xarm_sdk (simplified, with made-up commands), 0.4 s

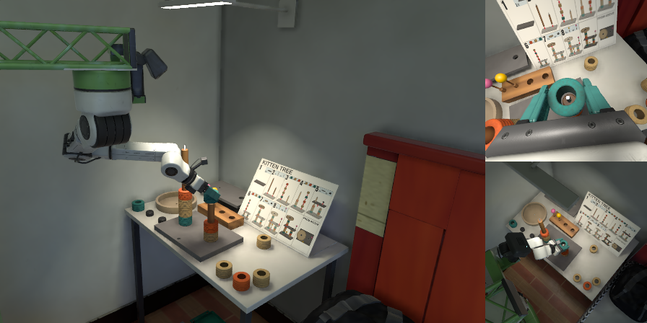R 727 257 959, 76 9 -64, 12 -99 0, 60. Base. Camera 283 -1019 1541, 39 87 -31, 92 -40 4
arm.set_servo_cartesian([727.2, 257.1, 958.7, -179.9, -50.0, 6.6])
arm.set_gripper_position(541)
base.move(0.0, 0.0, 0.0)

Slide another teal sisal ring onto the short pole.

arm.set_servo_cartesian([728.4, 257.0, 946.8, -179.9, -50.0, 6.6])
arm.set_gripper_position(470)
base.move(0.2, 0.2, 0.0)
